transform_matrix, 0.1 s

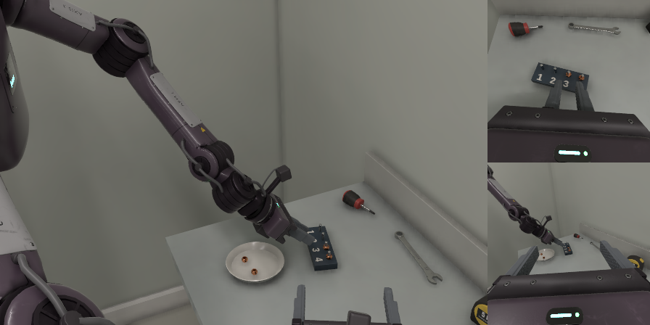R 522 -274 254, 39 92 -7, 92 -39 0, 110. L 609 88 71, 71 -1 -70, -2 -100 -1, 24. Camera 250 -806 842, 22 83 -52, 96 -29 -6
right matrix: 0.025 0.919 0.393 0.522 0.065 -0.394 0.917 -0.274 0.998 0.003 -0.070 0.254; gripper: 0.110
left matrix: 0.702 -0.025 0.712 0.609 -0.022 -1.000 -0.013 0.088 0.712 -0.006 -0.702 0.071; gripper: 0.024

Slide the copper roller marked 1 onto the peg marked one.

right matrix: 0.024 0.919 0.394 0.522 0.066 -0.394 0.917 -0.274 0.998 0.004 -0.070 0.254
left matrix: 0.699 -0.120 0.705 0.563 -0.084 -0.993 -0.086 0.090 0.710 0.001 -0.704 0.081
